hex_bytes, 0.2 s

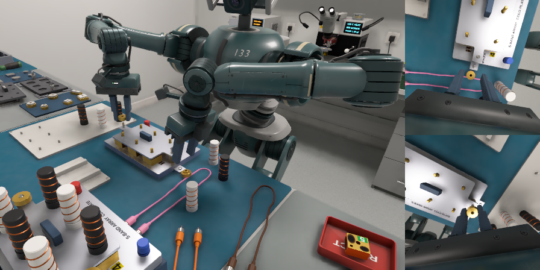R -222 350 727, 0 100 0, -100 0 1, 23. L -36 370 564, -18 97 15, 66 1 75, 38. Base. Camera 430, 1 49 87, 100 -3 0

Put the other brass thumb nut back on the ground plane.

800800800800800800FF47627FB8A47F59447C6A2E800800800
